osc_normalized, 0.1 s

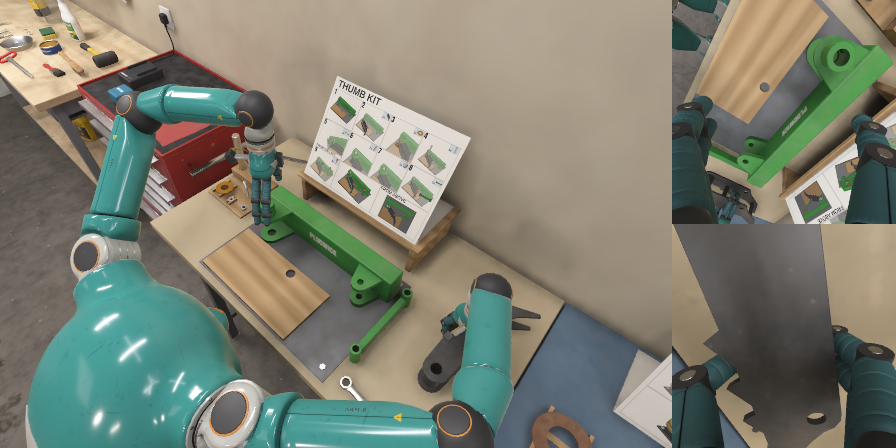R 538 -410 38, 0 -1 -100, 23 97 -1, 45, tips 0 -34 145, 12 27 146, -12 29 147. L 424 103 263, 0 0 -100, 83 56 0, 126, tips 0 75 145, 12 -74 147, -12 -74 147. Base. Camera 61 -446 900, 48 45 -75, 68 -73 0

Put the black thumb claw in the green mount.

[0.000, 0.000, 0.000, 0.000, 0.000, 0.000, 0.43, 0.000, 0.009, 0.000, 0.000, -0.006, 0.000, 0.000, -0.008, 0.000, 0.000, 0.000, 0.000, 0.000, 0.000, 0.000, -1.00, 0.000, 0.000, 0.000, 0.000, 0.000, 0.000, 0.000, 0.000, 0.000, 0.000, 0.000, 0.000]
